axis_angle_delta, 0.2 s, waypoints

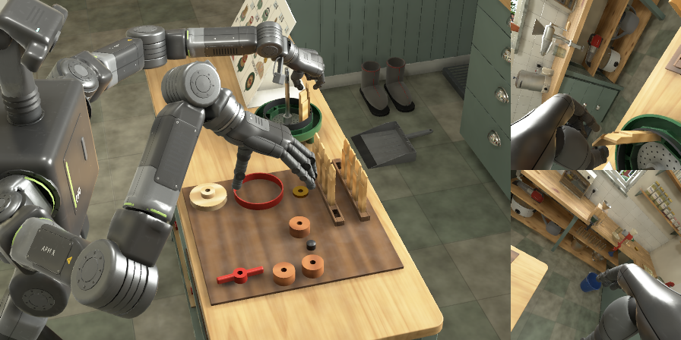R 458 -203 514, 7 -6 -100, 99 9 7, 96, tips 15 -12 123, 21 106 124, 4 106 125, -13 107 122, -28 104 102. L 527 635 160, -3 41 -91, -100 -7 0, 13, tips 15 -27 124, 15 -67 125, 6 -43 72, -10 -40 63, -21 -39 57. Base. Camera 502 -1255 1357, -5 79 -62, 100 4 -4

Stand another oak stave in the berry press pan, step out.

right position: 0.0 0.0 0.0; rotation: 0.90 -0.43 -0.02 0.1
left position: 0.3 -1.6 2.3; rotation: -0.02 0.15 -0.99 8.9; gripper: 1.3; thumb: 0.0 0.0 0.0; index: 0.0 0.1 -0.1; middle: 0.0 0.0 0.2; ring: 0.0 -0.1 0.2; little: 0.1 0.1 0.1
base: 0.0 0.0 0.0
